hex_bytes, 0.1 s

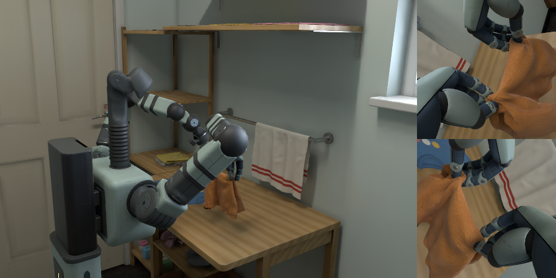R 92 508 1401, -1 100 -4, 44 4 90, 0, tips 14 38 102, 19 51 107, 1 47 105, -11 41 102. L 30 504 1485, -4 100 -1, -100 -4 -8, 0, tips 14 -40 101, 18 -51 105, 2 -47 104, -10 -44 102. Base. Camera 726, 0 25 97, 100 -1 0

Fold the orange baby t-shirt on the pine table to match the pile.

84578A8318817FE7FDFFF8008008008008008007FD7F07FF80080080084D87682D77B802801FFF800800800800800800800800800800800800800800800
